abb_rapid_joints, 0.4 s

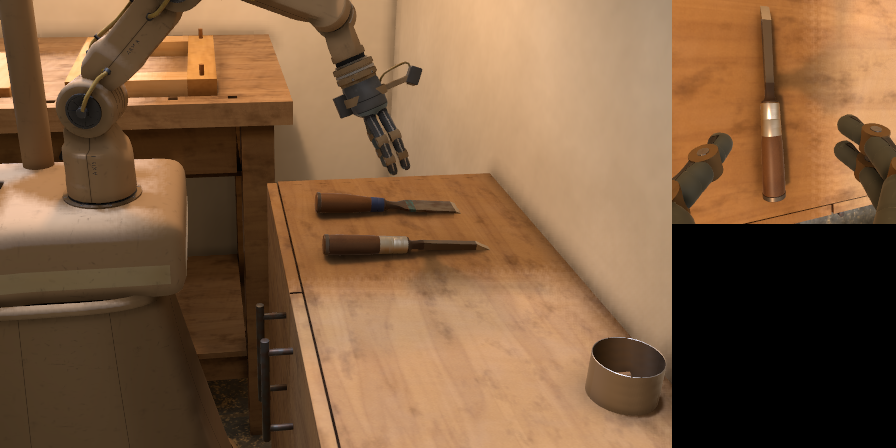R joints 12 31 77 -30 56 68, 490 -133 141, 37 -27 -89, 0 -96 29, 67, tips 0 -41 122, 10 40 123, -10 40 123. Torso joints 361. Camera 230 -1234 570, 15 89 -43, 99 -15 2
MoveAbsJ [11.8,31.3,76.8,-29.8,56.0,67.8], vmax, fine, tool0;
g_MoveTo 66.6;
Set_thumb [0.0,-41.0,122.1];
Set_index [9.7,40.5,123.3];
Set_middle [-9.7,39.6,122.9];
Set_torso [360.6];

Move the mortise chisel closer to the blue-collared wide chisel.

Stop;
